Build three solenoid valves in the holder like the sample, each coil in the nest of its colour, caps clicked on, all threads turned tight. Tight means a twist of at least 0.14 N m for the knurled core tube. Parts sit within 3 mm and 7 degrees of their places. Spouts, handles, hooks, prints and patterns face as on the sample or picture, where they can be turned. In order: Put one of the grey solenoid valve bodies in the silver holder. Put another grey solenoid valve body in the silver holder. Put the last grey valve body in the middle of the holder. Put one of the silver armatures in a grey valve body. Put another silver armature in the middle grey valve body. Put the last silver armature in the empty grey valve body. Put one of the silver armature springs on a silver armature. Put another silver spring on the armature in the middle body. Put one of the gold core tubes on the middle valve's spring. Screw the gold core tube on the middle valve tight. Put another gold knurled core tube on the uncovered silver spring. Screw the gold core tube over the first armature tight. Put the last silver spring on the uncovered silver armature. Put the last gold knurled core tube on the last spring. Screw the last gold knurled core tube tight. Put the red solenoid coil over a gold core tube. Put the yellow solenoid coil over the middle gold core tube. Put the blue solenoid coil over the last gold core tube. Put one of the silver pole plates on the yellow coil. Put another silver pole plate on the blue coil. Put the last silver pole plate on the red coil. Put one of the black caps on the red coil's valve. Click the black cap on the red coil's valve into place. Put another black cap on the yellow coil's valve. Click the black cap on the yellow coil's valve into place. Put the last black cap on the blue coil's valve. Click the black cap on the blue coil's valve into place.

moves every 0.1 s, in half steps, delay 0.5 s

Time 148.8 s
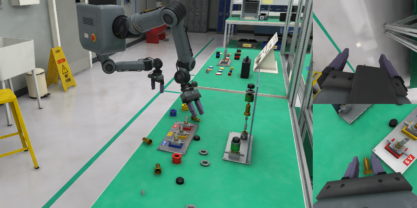C524 R554661583537576447417501444038e519538592 L503700773500600500561500421094e415645755

R496490507531500519500
R495492509531498522500
R493498512531500522500
R494504510530500521500
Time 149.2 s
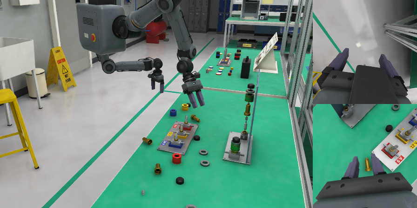C524 R554650583530583454417500445038e513523596 L503700773500600500561500421094e415645755

R495510509530500521500
R496514507530500521500
R497514505530500521500
R495514504530500521500
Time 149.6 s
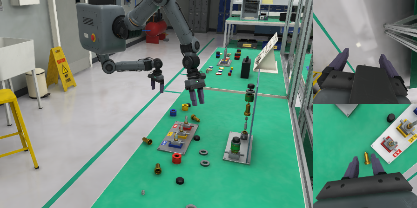C524 R553648585517595475417500444038e507516596 L503700773500600500561500421094e415645755

R498514503531500519500
R498514503531500519500
R497514501530500521500
R499516502530500521500
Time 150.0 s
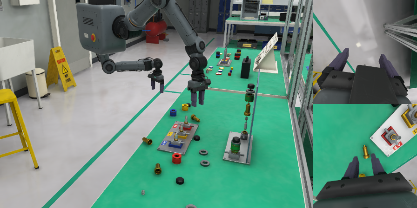C524 R552651587502600497417500444038e506518594 L503700773500600500561500421094e415645755

R499516502530500521500
R499516502530500521500
R500516500528500520500
R500514500526500518500
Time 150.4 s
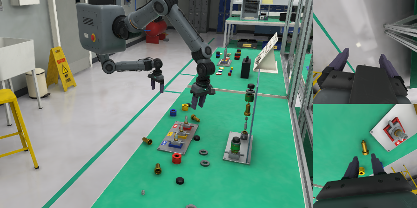C524 R552654587487597520417500444038e509526590 L503700773500600500561500421094e415645755

R499510502521500515500
R499510502514500508500
R500510500507500504500
R500506500503500502500
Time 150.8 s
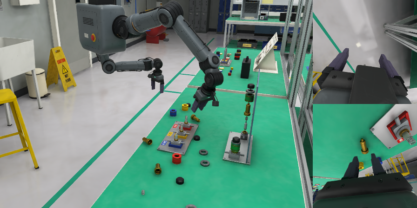C524 R552657587472587541417500444038e515538589 L503700773500600500561500421094e415645755

hold
hold
hold
R500512500
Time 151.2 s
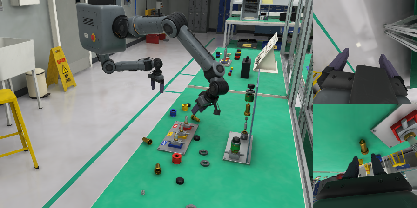C524 R551659587465577553417500444038e520550590 L503700773500600500561500421094e415645755

R498526499
R498536499
R500540500
R500532500
R500522500
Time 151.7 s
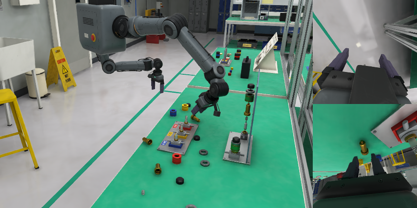C524 R551660587464577553417500444038e521552590 L503700773500600500561500421094e415645755

hold
R500504500
hold
R500500500500500500462
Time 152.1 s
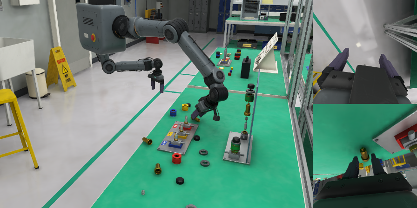C524 R551667587464576553417500444038e522558590 L503700773500600500561500421094e415645755

hold
hold
hold
hold
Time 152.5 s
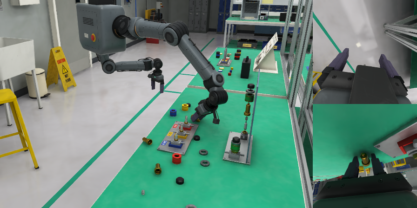C524 R551670587464577553417500444038e522560590 L503700773500600500561500421094e415645755

hold
hold
hold
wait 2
R500488500497500498500
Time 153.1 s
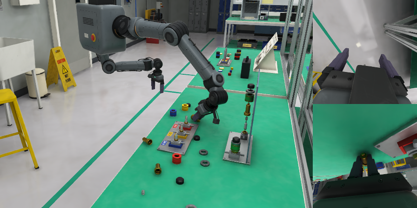C524 R551670587464577553417500444018e522560590 L503700773500600500561500421094e415645755

R500476500493500496500
R503466499486498492500
R499462494480500487500
R495458492475500483500
R493456489472500480500e466408502
R492454483470500479500e465408511
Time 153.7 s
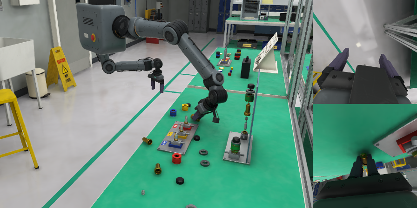C524 R551668587465578552417500444018e522559590 L503700774500600500561500421094e415645755

R489454479470500479500
R486458473470500479500
R486464470470500479500
R483470466470500479500
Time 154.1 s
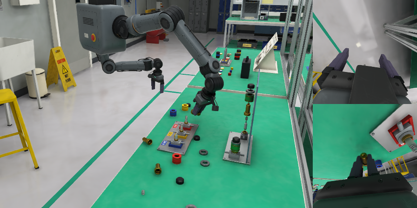C524 R551660586474589538417500444018e517543588 L503700773500600500561500421094e415645755

R481472462470500479500
R480476460470500479500
R479482459468500480500
R479486459468500480500
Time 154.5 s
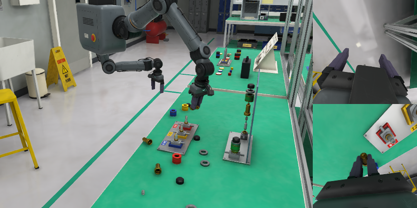C524 R548650581489598516417500444018e508524591 L503700773500600500561500421094e415645755

R480488457469500478500
R479490454469500478500
R478494456469500478500
R478496456469500478500e506500501
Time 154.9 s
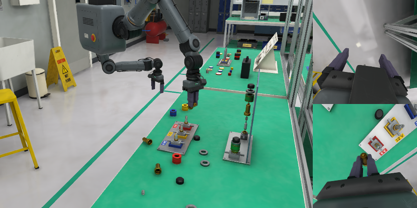C524 R544645573505600493417500444018e500513594 L503700773500600500561500421094e415645755

R478498456470500479500e512506500
R476498455470500479500e508514491
R477500453469500478500
R479502454469500478500
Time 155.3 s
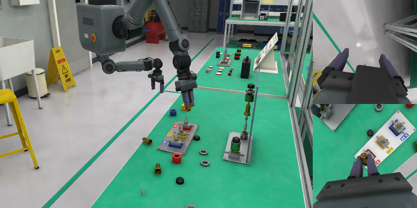C524 R539643563521593469417500444018e496509596 L503700773500600500561500421094e415645755

R478506456469500478500
R481508462472500480500
R485510472476500485500
R493512481485500491500
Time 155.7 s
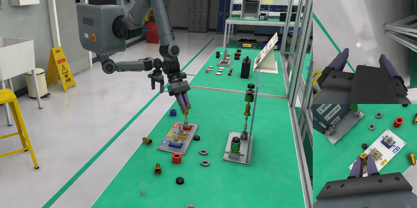C524 R534642553535579449417500444018e497510595 L503700773500600500561500421094e415645755

R498512492491500495500
R498508499
R500502500498500499500
hold
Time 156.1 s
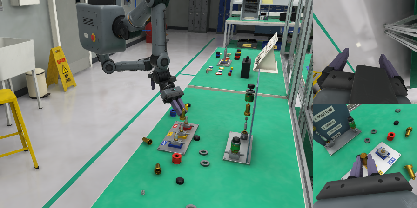C524 R529644544545560434417500444018e500519589 L503700773500600500561500421094e415645755

R500500500
hold
R500508500
R500520500
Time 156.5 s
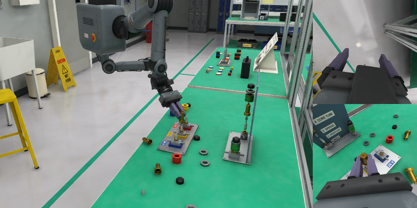C524 R529646543547555431417500444018e504526587 L503700773500600500561500421094e415645755

R500524500
R500522500
R500522500
R500528500
R500528500
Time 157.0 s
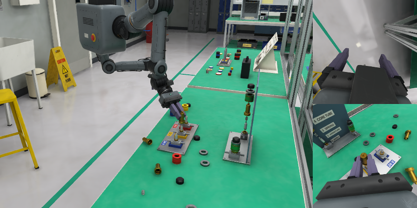C524 R529647543547555431417500444018e504527587 L503700773500600500561500421094e415645755

R499522502
R500512500
R500506500
hold
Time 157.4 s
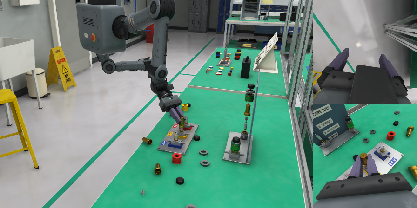C524 R529653543547555431417500444018e506532585 L503700773500600500561500421094e415645755

hold
hold
R500502500500500500522
hold
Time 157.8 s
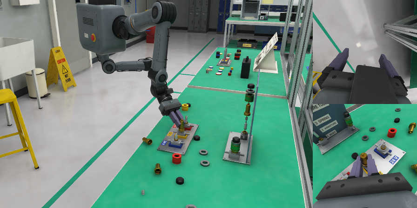C524 R529656543547554431417500444018e508537584 L503700773500600500561500421094e415645755

hold
hold
hold
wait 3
R500502500505500503500
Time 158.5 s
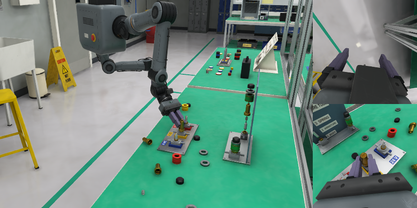C524 R529657543547554431417500444029e508537584 L503700773500600500561500421094e415645755

R500504500510500506500
R503502499517500510500
R500504500523500516500
R500506500526500518500
R500506500528500520500
